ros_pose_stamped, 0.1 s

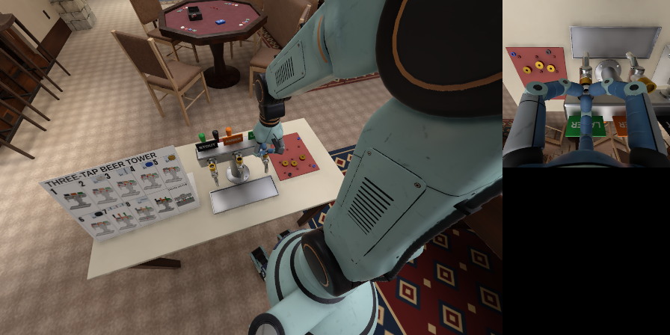R 334 -52 249, 0 0 -100, 66 75 0, 10, tips 0 -13 132, 12 6 133, -11 6 133. Base. Camera 33 176 741, 46 -26 -85, -49 -87 0
pose: {position: {x: 0.3335, y: -0.0515, z: 0.2489}, orientation: {x: -0.355, y: -0.935, z: -0.002, w: 0.000}}
gripper: {position: 0.0097}
thumb: {thumb_x: 0.0000, thumb_y: -0.0131, thumb_z: 0.1321}
index: {index_x: 0.0116, index_y: 0.0061, index_z: 0.1325}
middle: {middle_x: -0.0107, middle_y: 0.0062, middle_z: 0.1332}
base: {forward: 0.0000, left: 0.0000, turn_left: 0.000}

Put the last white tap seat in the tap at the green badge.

pose: {position: {x: 0.3335, y: -0.0516, z: 0.2449}, orientation: {x: -0.355, y: -0.935, z: -0.002, w: 0.000}}
gripper: {position: 0.0000}
thumb: {thumb_x: 0.0000, thumb_y: -0.0109, thumb_z: 0.1305}
index: {index_x: 0.0081, index_y: 0.0034, index_z: 0.1297}
middle: {middle_x: -0.0082, middle_y: 0.0054, middle_z: 0.1318}
